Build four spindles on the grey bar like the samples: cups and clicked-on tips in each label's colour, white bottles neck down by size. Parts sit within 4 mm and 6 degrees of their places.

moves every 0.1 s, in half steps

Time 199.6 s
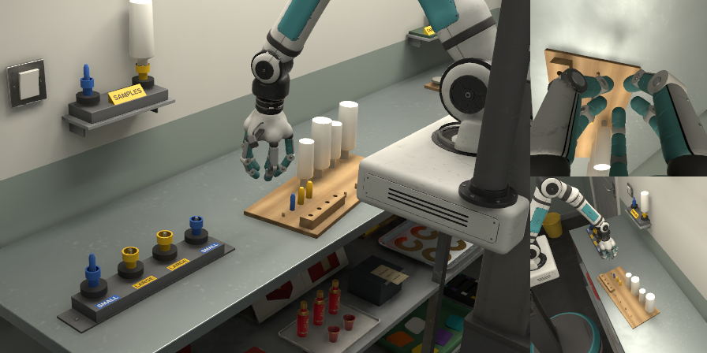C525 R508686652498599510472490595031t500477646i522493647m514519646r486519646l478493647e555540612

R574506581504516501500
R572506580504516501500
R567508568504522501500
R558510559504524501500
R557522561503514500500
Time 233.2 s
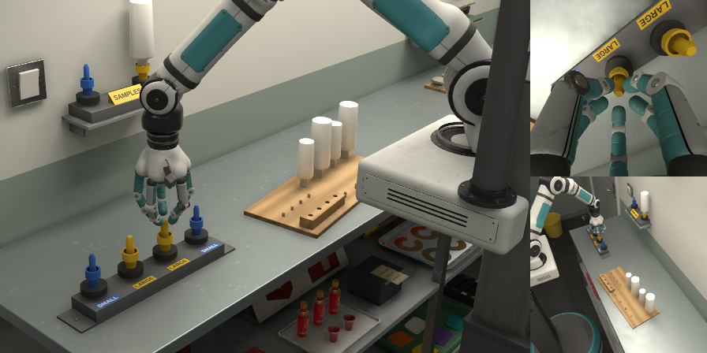C525 R457687599500600500423500564027t500479647i520494647m512517647r488518647l480494646e530555591

R529436532t500498500i501499500m501501500r499501500l499499500
R545450557t500494500i505498500m503504500r497504500l495498500
R557464573500502500500t500491500i508497500m505507500r495507500l492497500
R564478581500504500500t500489500i510497500m507509500r494509500l490497500
R566486585500506500500t500490500i510497500m507509500r493509500l490497500
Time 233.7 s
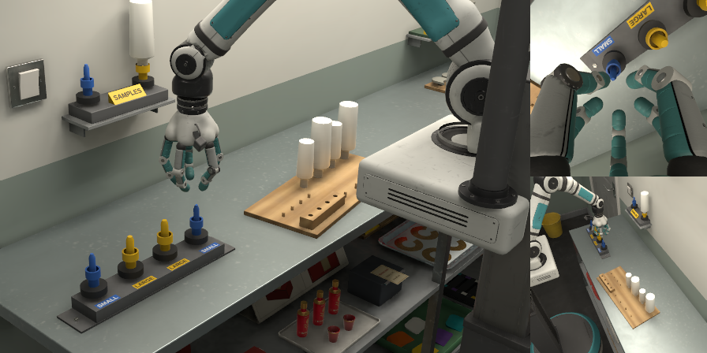C525 R470676616500600500425500566045t500469647i528491647m518524647r483525646l472491646e542544597

R566490585501506498500r495506500
R567490583501504498500
R567490583500504500500r499501500
R567492583500504500500
R566492585501504498500
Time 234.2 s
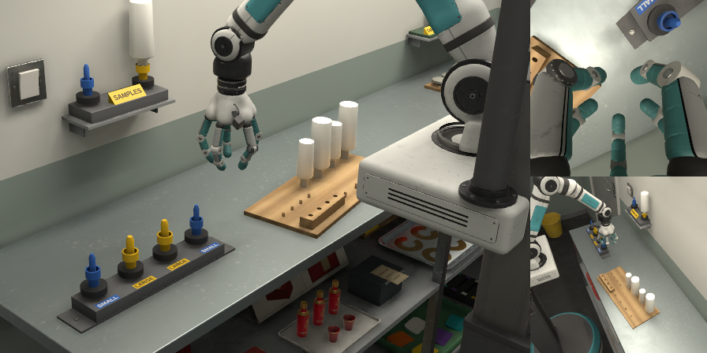C525 R488674640500600499427500569056t500464647i534489647m521529647r479529647l466489646e552539606

R566492585501504498500
R567490583
R567490583502504501500
R566492585
R564492584501504498500
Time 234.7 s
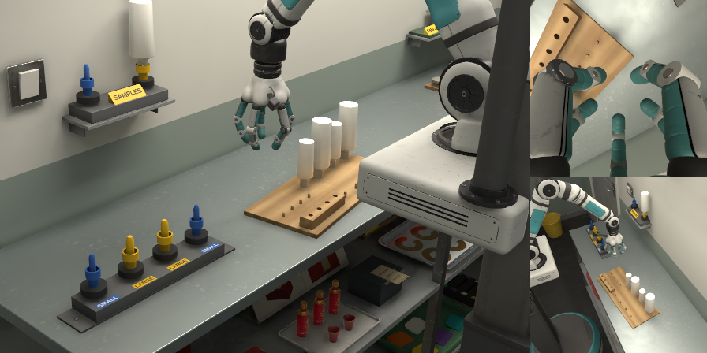C525 R506672664499600500430500571056t500464647i534489647m521529647r479529647l466489646e561538615

R564490584501506498500
R566490585
R567494583501506498500
R566500582501508498500
R562510580
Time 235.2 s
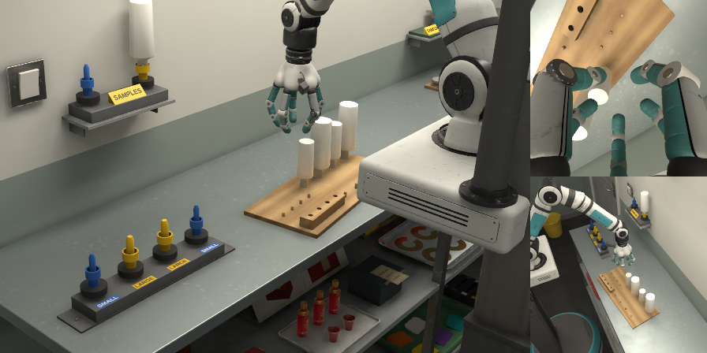C525 R524671687500600500434500575056t500464647i534489647m521529647r479529647l466489646e567539625

R557522571
R539538547
R519544524
R507530508
R504512501
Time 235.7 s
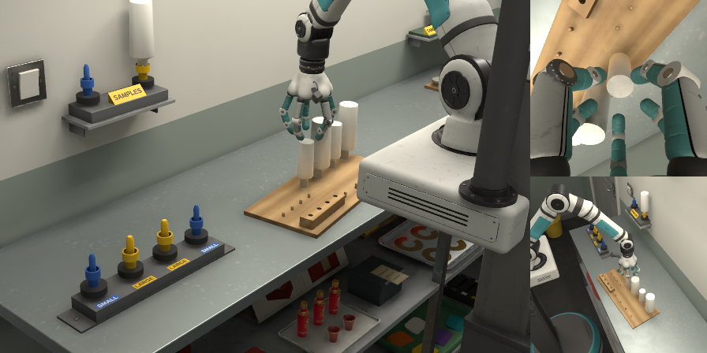C525 R531680697500600500434500575056t500464647i534489647m521529647r479529647l466489646e568545634

hold
hold
hold
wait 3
R500498497
hold
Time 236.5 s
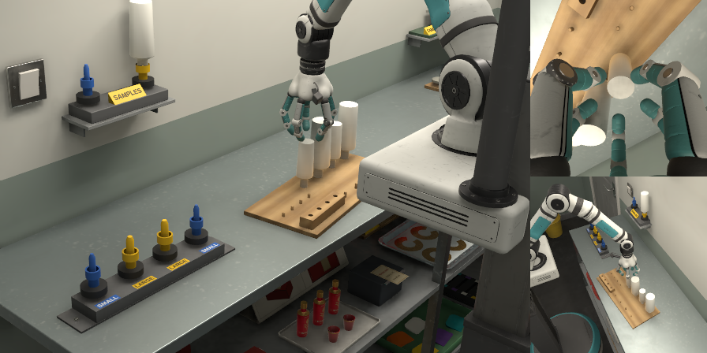C525 R531680696500600500434500575056t500464647i534489647m521529647r479529647l466489646e568545634

hold
hold
R501514498
R500528497
R498532499
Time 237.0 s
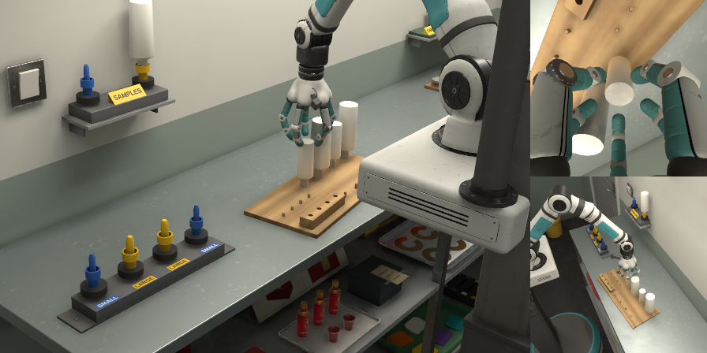C525 R531685696500600500434500575056t500464647i534489647m521529647r479529647l466489646e567547636

R498530499t500502500i498501500m499499500r501499500l501500500
R501524498t500505500i495502500m497496500r503496500l504501500
R501516498
R501508498t500505500i495501500m497496500r503496500
Rt500505500i495501500m497496500r503496500l504501500
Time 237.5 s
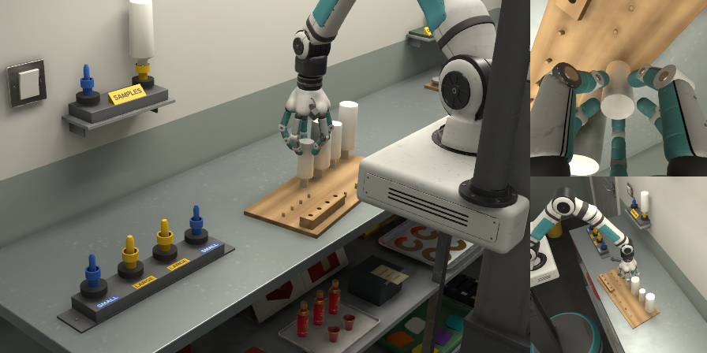C525 R530690696500600500434500575046t500470647i529491647m518525647r482525647l470490646e565550638

Rt500505500i495501500m497496500r503496500
Rt500505500i495502500m497496500r503496500l504501500
Rt500505500i495502500m497496500r503496500l504501500
Rt500505500i495502500m497496500r503496500l504501500
Rt500499500i499500500m497496500r500500499l504502501
Rt500499499m500500499r500500499l501501500
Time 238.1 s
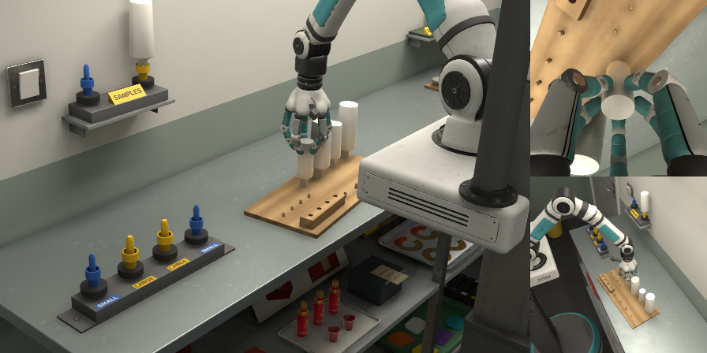C525 R530690696500600500434500575035t500475647i523492648m515520647r484521647l475491647e565550638

R503500500t500508496i490503495m495492495r506491495l507503496
Rt500514493i481506490m489486490r512484491l516505491
Rt500518492i476508486m486481487r515479487l522507488
hold
R501484498l520507489
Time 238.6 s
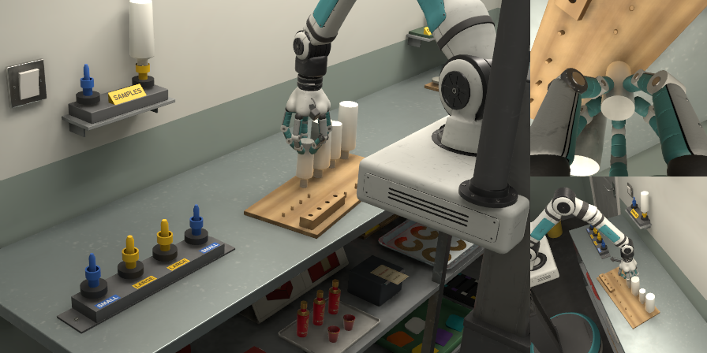C525 R531690696500600500434500575032t500477646i521493646m514519646r485520646l477492646e565550639

R501460498m487481488
R501432498
R501410496
R491400486
R479402472
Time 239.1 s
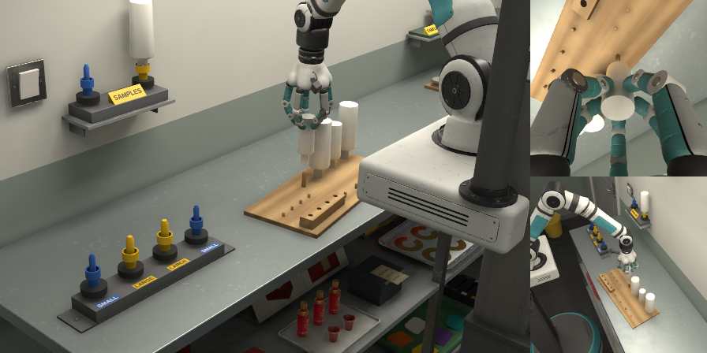C525 R530671695500600501434500575032t500477646i521493646m514519646r485520646l477492646e570541629

R465420453
R452442434
R442462424499498502500i478508487l519508489
R439480419499494502500
R440490417
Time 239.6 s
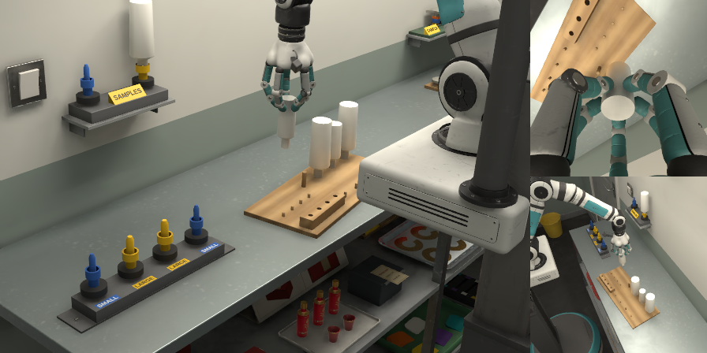C525 R516657677500600501433500574032t500477646i521493646m514519646r485520646l477492646e570534615

R438494416500496500500
R437494417
R437494417499498502500
R440494417497496500500
R440494417
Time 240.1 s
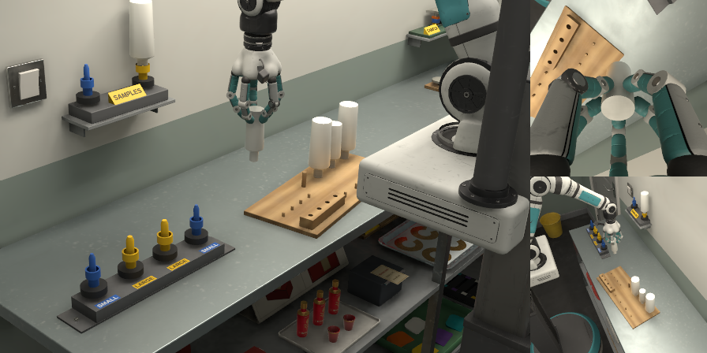C525 R498656653500600500430500572032t500477646i521493646m514519646r486520646l477492646e565533607

R439494419499498502500
R437494417499498502500
R440492417499496502500
R439492419
R440494417499498502500
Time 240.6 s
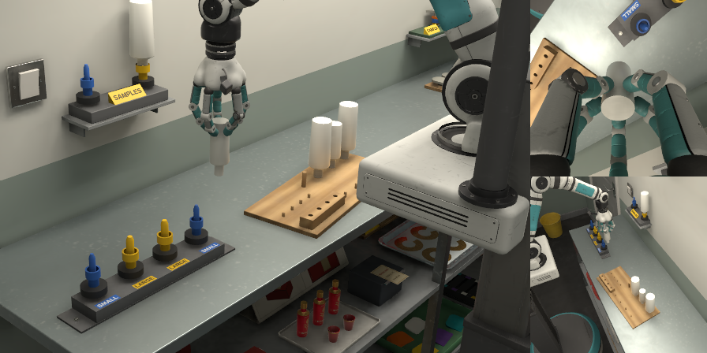C525 R479654630500600500429500570032t500477646i521493646m514519646r486520646l477492646e558534599

R440494417500496500500
R439492419
R439494419499498502500
R439494419499496502500
R440492417t500516491i479509487m488481488l518509490
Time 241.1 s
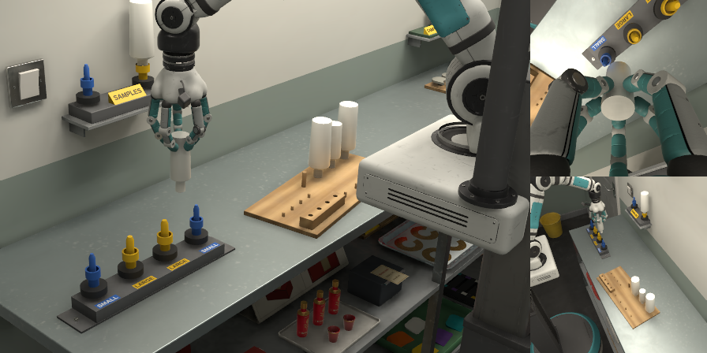C525 R461653607500600501426500568032t500477646i521493646m514519646r486520646l477492646e548539592

R440492417499498502500
R439492419499496502500
R437494417
R440494417499498502500
R440492417499496502500
